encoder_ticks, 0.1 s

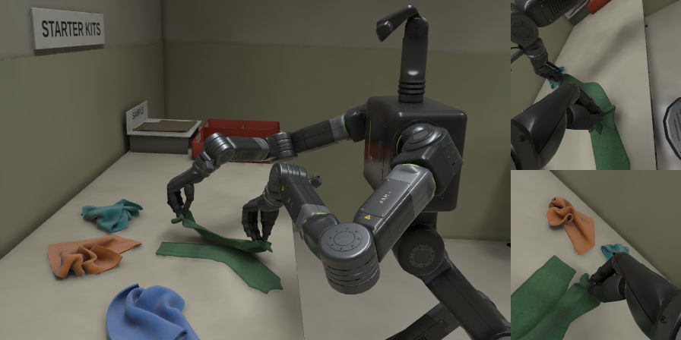R joints 66 22 -64 84 32 -78 54, 608 -84 84, 2 0 -100, 100 -1 2, 0, tips 16 37 125, 23 50 126, 4 48 126, -13 47 122, -27 49 109. L joints 58 45 -69 128 56 -64 19, 368 56 85, 2 -3 -100, -53 85 -3, 0, tips 14 -40 125, 21 -46 124, 3 -50 127, -13 -47 122, -28 -49 109. Torso joints 281. Base. Camera 408 1170 602, -1 -96 -29, -100 0 4
2800,2294,1319,3000,2412,1155,2668,0,16,37,125,23,50,126,4,48,126,-13,47,122,-27,49,109,2713,2562,1268,3502,2686,1322,2268,0,14,-40,125,21,-46,124,3,-50,127,-13,-47,122,-28,-49,109,281,0,0,2048

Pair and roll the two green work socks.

2799,2235,1307,2962,2380,1144,2699,0,16,55,119,20,39,122,5,43,123,-13,47,122,-27,50,109,2699,2639,1279,3495,2750,1371,2184,1,16,-59,119,20,-42,122,4,-42,123,-13,-48,122,-28,-49,109,281,0,0,2048
